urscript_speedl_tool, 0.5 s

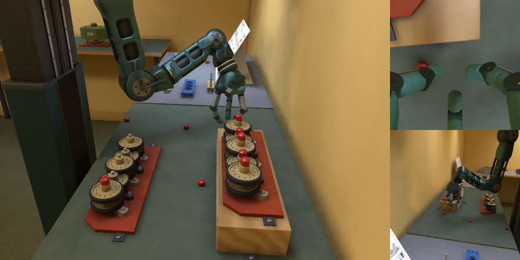R 114 416 896, -1 100 -1, -78 0 62, 30, tips 0 -23 152, 20 12 152, -20 12 152. Base. Camera 500, 1 46 89, 100 -2 0

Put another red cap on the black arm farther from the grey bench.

speedl(in_tool([-0.076, -0.072, 0.074, 0.01, 0.01, -0.16]), a=5)
rq_move(204)
set_thumb([0.000, 0.000, 0.000])
set_index([0.000, 0.000, 0.000])
set_middle([0.000, 0.000, 0.000])
set_base([0.000, 0.000, 0.000])
